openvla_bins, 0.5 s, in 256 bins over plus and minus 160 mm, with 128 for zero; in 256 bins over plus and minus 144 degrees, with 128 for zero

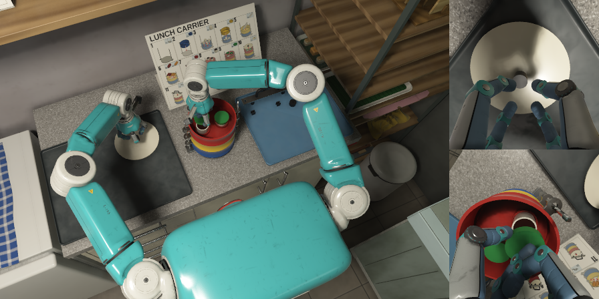R -76 -108 1120, 0 43 90, -42 -82 39, 47, tips 0 -28 122, -17 0 78, 0 32 126, 10 0 106. L -328 -54 1236, 0 43 90, 91 -37 18, 31, tips 0 22 123, 23 0 123, 0 -23 123, -22 0 123. Base. Camera 1156, 0 -44 -90

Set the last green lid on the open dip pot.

127 130 131 128 128 128 65 128 128 128 128 128 128 128 128 128 128 128 128 128 128 128 128 128 128 63 128 128 128 128 128 128 128 128 128 128 128 128 128 128 128
